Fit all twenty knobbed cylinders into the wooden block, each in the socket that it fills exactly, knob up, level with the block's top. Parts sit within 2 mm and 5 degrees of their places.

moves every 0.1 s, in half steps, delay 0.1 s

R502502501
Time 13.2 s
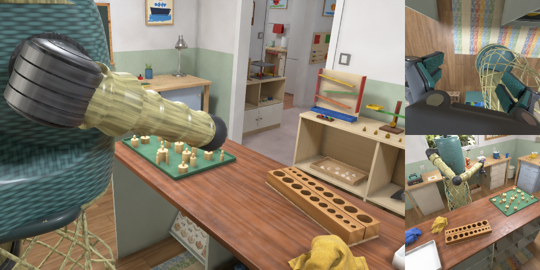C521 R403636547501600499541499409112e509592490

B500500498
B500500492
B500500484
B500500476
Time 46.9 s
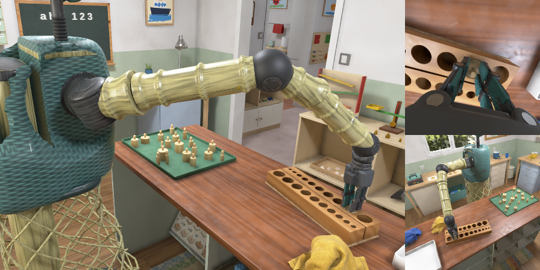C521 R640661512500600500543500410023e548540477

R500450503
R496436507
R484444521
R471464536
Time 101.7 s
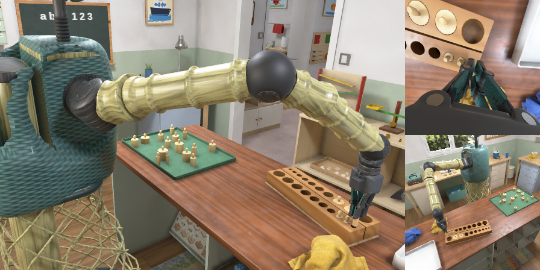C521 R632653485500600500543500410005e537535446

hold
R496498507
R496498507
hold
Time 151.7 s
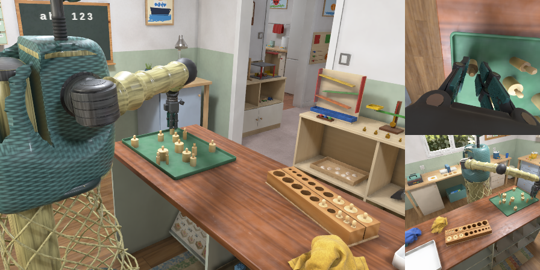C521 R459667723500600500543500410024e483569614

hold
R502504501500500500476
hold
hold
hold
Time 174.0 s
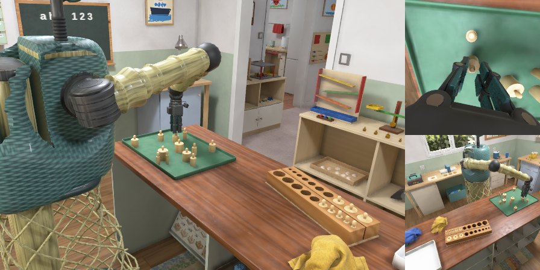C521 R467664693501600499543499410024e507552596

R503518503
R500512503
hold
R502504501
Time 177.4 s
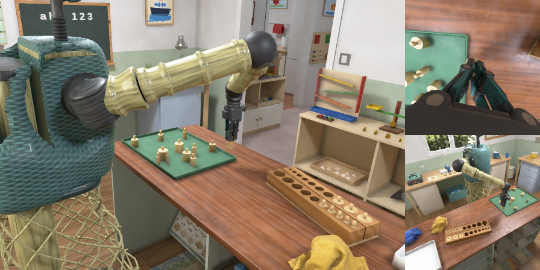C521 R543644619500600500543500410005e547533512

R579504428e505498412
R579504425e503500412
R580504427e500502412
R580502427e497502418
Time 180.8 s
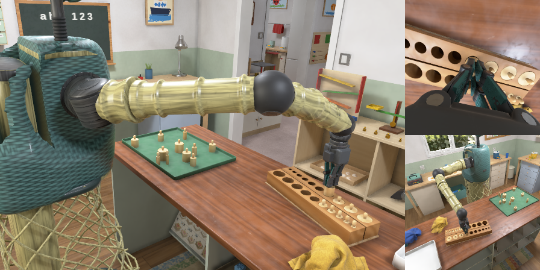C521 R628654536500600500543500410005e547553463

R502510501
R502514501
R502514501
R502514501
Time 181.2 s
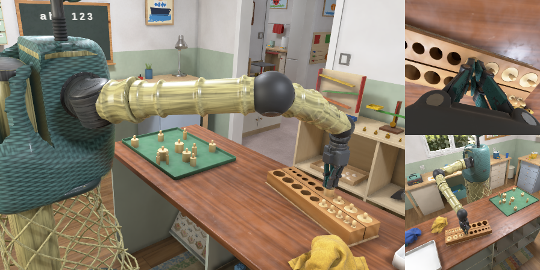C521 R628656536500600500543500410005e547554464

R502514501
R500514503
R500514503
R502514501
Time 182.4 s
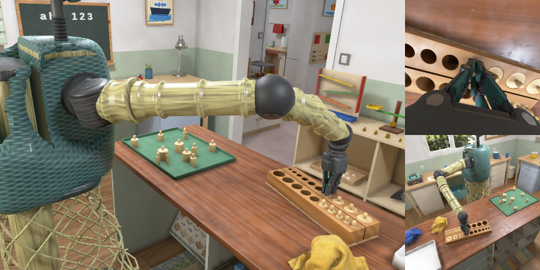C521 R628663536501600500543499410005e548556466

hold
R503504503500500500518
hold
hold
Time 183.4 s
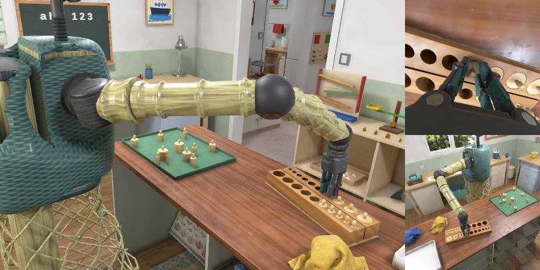C521 R628661536501600500543499410024e548554465

R496434507e485466466
R484446521e487472470
R470470537
R454488558
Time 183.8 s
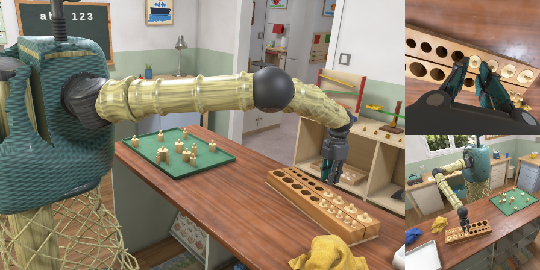C521 R626648539502600500543499410024e546549463

R440498575e496476502
R433500582e499480510
R431502585e500478516
R429504584e500478518
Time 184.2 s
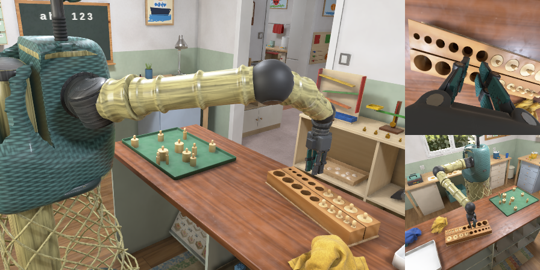C521 R612647555502600500543499410024e547545469

R429504584e500476524
R429504584500500503500e499474528
R429502584e501478533
R429504584e499478534
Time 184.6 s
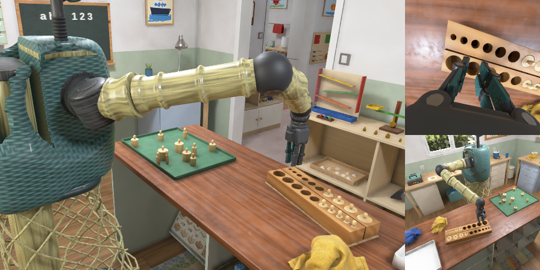C521 R596647573501600500543499410024e548541479

R432504584e498476538
R429504584e499478544
R429502584e499482544
R432502584e496478547
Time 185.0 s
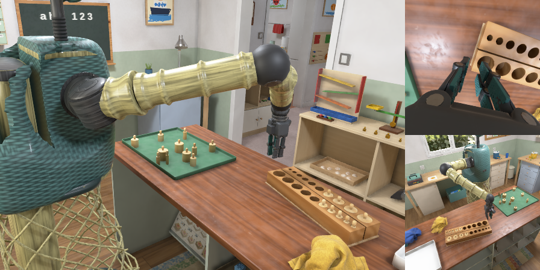C521 R580647592501600499543499410024e549538493

R433504582e495478554
R429504584e494482559
R429504584e491482559
R432502584e489480562
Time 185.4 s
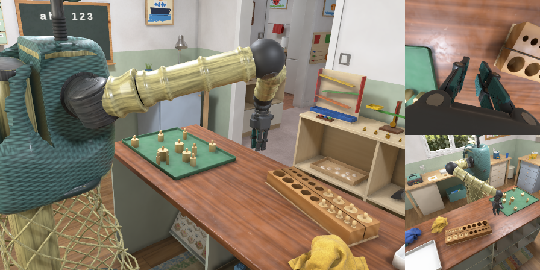C521 R564647610500600500543499410024e548536509

R432502584e487482563
R431504585e485482566
R429504584e482484569
R430504583e480486568
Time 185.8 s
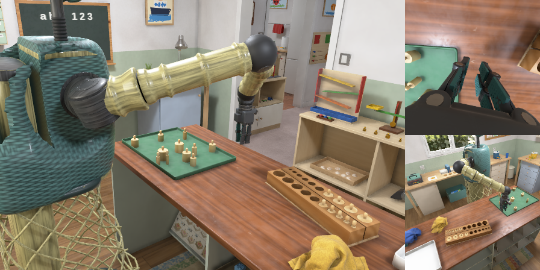C521 R548647628500600500543500410024e545535526

R430504583e478488568
R431502585e475488568
R432504584e472490571
R435504581e471490567
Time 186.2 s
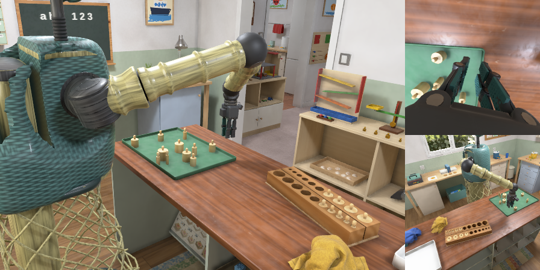C521 R533647647500600500543500410024e539536545

R440504575e470492562
R450512560e475496550
R462522546e480500538
R478540528e489508525
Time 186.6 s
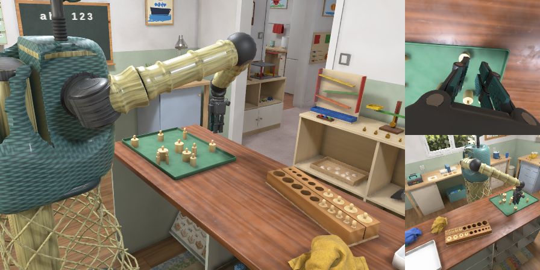C521 R520648661500600499543500410024e534538558

R492554515e497516516
R500546506
R500534503
hold
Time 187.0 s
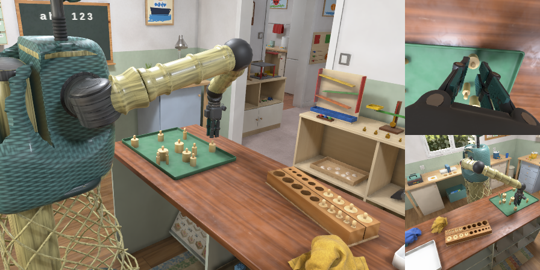C521 R518658664500600500543500410024e533544562

R502506501
hold
hold
hold
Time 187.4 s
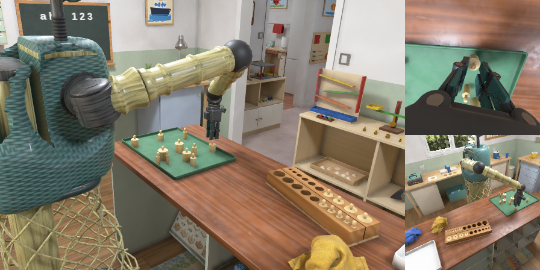C521 R518658664500600500543500410024e533544562

R500504503
hold
R500506503
hold
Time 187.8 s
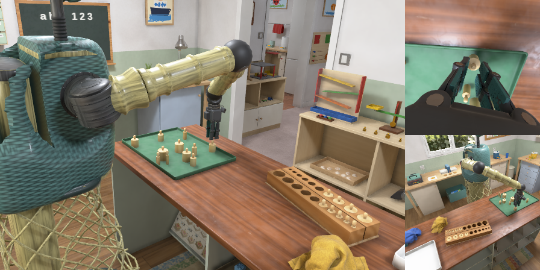C521 R517659664500600500543500410024e533544562

R503504503
hold
hold
R503510500
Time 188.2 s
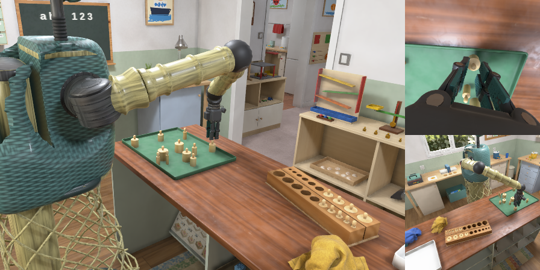C521 R517659664500600500543500410024e533544562

R504518498
R504526498
R504530501
R503528503
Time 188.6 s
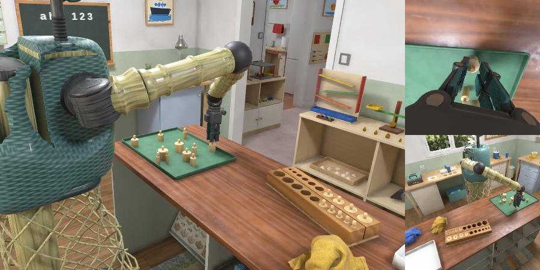C521 R518663664500600500543500410024e533546563

R500520503
R502512501e502494494
hold
hold
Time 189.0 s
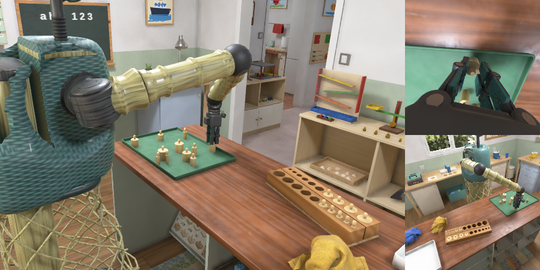C521 R518666664500600500543500410024e533548563

hold
R500502503500500500476
hold
hold
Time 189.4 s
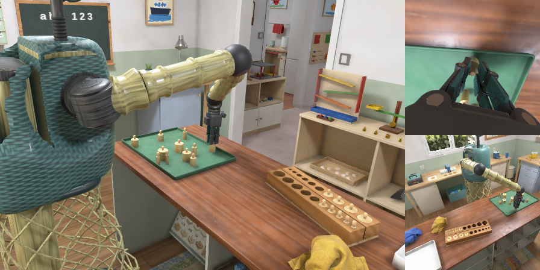C521 R518665664500600500543500410008e533548563

hold
R502502501
R502488501
R505470497
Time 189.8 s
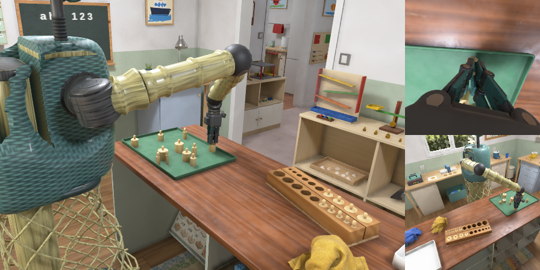C521 R518664663500600500543500410005e533547563

R514448483e509450460
R526434467e516442439
R542438443e522442423
R553452427e526450409
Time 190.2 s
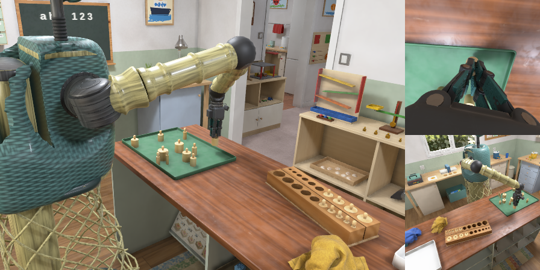C521 R523651656500600501543500410005e537538552

R561466418e527460402
R562476414e524464399
R564486412e522470399
R564490412e519476400
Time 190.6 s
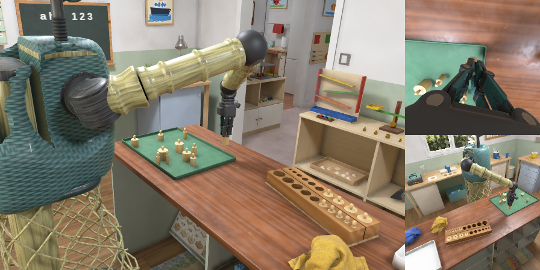C521 R537644637500600501543501410005e543533532

R565496411e516482400
R564500412e513484400
R564502412e510488400
R564502412e506490399
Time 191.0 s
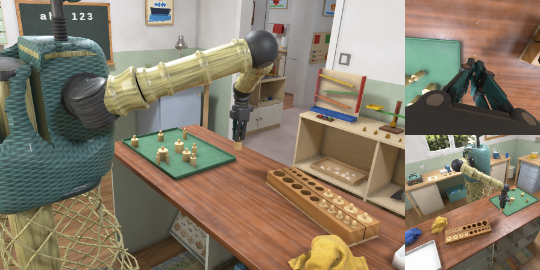C521 R549643619500600500543500410005e546532516

R564504412e503496399
R564504412e501498402
R565502413e497498400
R564502412e494498404
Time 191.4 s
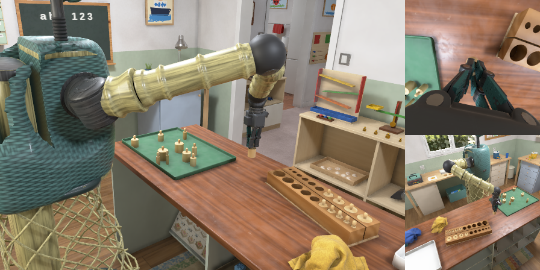C521 R564643596500600501543500410005e547534492

R564504412e491502404
R565502413e488506404
R564504412e485504410
R564504412499500502500e484508412
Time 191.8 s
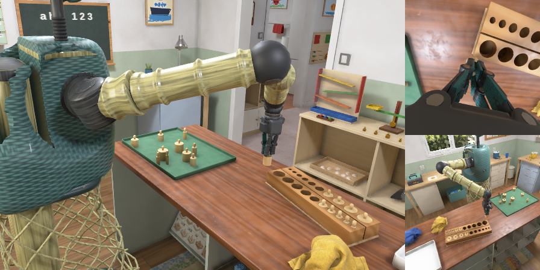C521 R577643579500600500543500410005e546536478

R564502412e483512413
R564504412e480512416
R565506413e479512421
R564506415e478514425
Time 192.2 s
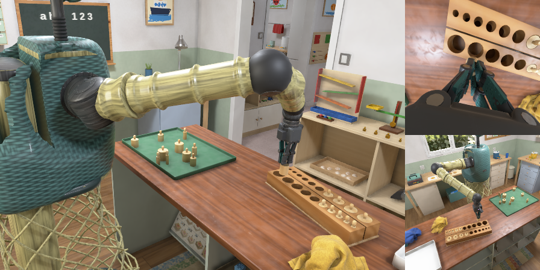C521 R592643556499600501543501410005e543541459

R564506412e478518428
R562508414e477516432
R558510421e479514442
R552512431e481514449
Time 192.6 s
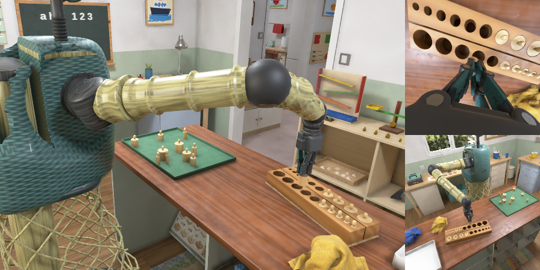C521 R606644536499600500543501410005e540545449

R539516449e484514457
R527522466
R516528482
R505526497
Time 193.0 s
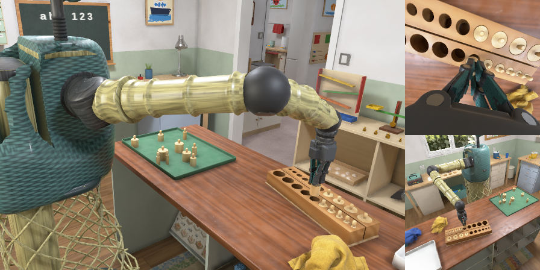C521 R612649527499600500543500410005e540548446

R502516504
hold
hold
hold
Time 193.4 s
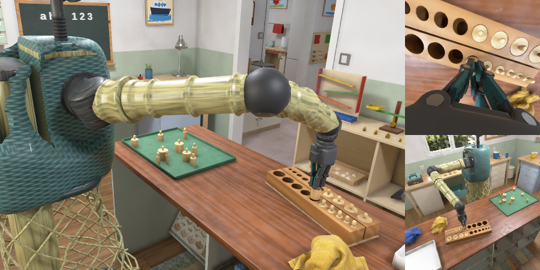C521 R612650527500600500543500410005e540548446

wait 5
R503504503
R503508503
R502510504
R502510504
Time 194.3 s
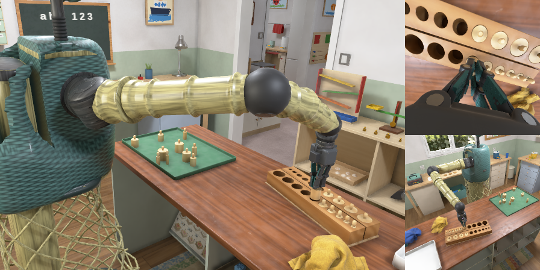C521 R612651527500600500543500410005e541549447

R502510501
R502510501
R502510501
R502512501
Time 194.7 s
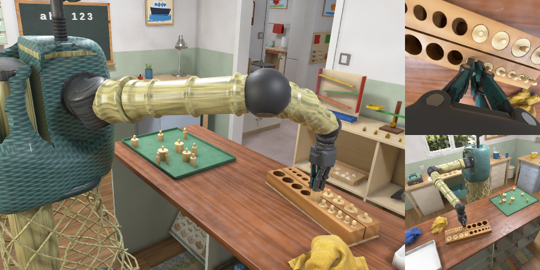C521 R612653527500600500543500410005e541549447

R500512503
R500512503
R502512501
R503512503
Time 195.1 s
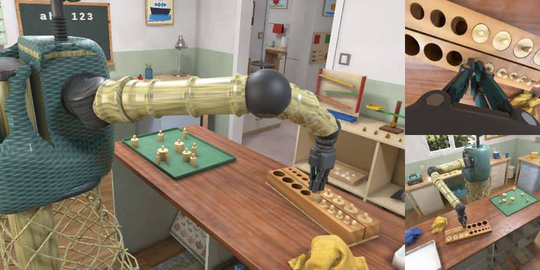C521 R612655527500600500543500410005e541550448

R503514503
R500514503
R500514503
R502512501
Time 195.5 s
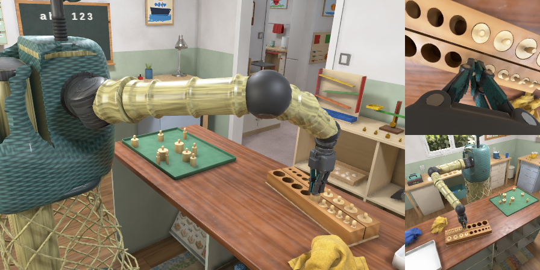C521 R612657527500600500543500410005e542550449

R502512501
R502514501
R502514504
R502512504
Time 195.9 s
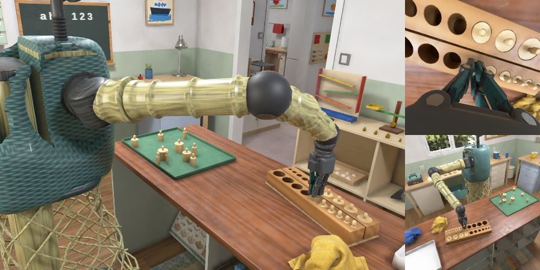C521 R612660527500600500543500410005e542551449

R503512503
R502512501
R502512501
R500512503
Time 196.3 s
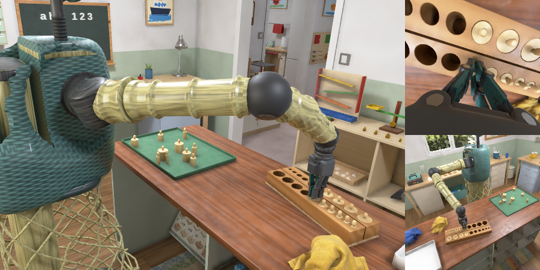C521 R612662527500600500543500410005e542551450

hold
hold
hold
R503504503500500500500
hold
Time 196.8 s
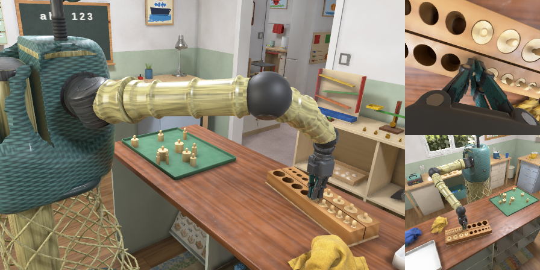C521 R612662527500600500543500410005e542551450

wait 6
R502504504500500500518
hold
hold
R502502501
hold
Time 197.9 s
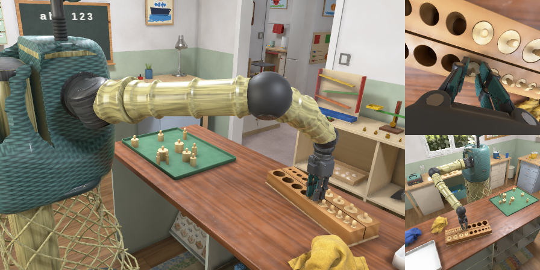C521 R612663528500600500543500410024e542551450

hold
hold
hold
R502490501
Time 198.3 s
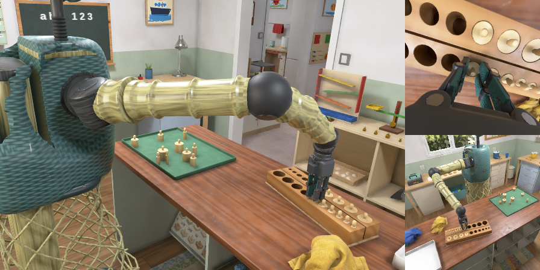C521 R612662528500600500543500410024e542551450

R502474501499500502500
R500450503
R496436507
R484446518e481480467
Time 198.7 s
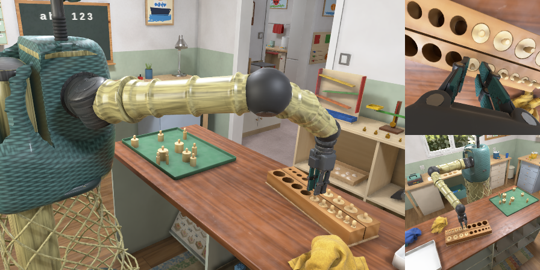C521 R612652528500600500543500410024e541547448

R471466533
R454486553
R438498568e496482499
R429502576e499486504
